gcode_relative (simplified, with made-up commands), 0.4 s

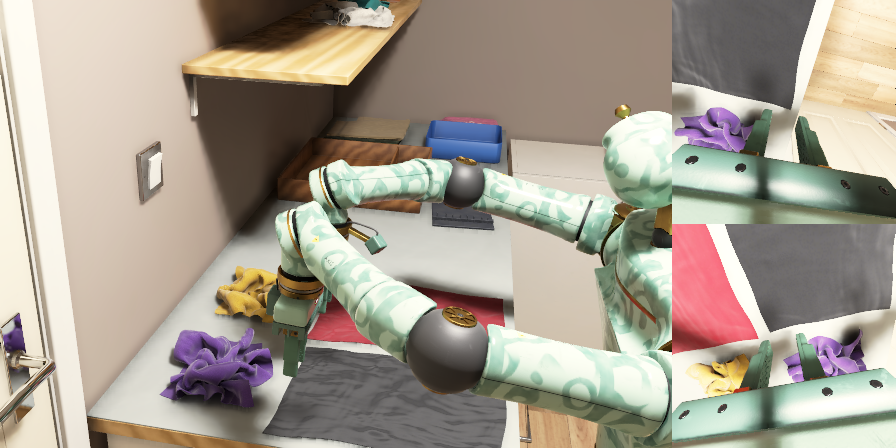R 632 -92 130, 7 -1 -100, 4 100 -1, 31. L 638 94 128, 7 1 -100, 3 100 1, 31. Base. Camera 428 983 740, 16 -91 -39, -98 -18 3

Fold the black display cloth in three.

T1 G91 G1 X12.5 Y-10.3 Z-52.7 A0.2 B1.4 C0.4 S31.3
T2 G91 G1 X13.3 Y-0.5 Z-51.4 A0.1 B1.1 C0.4 S31.0
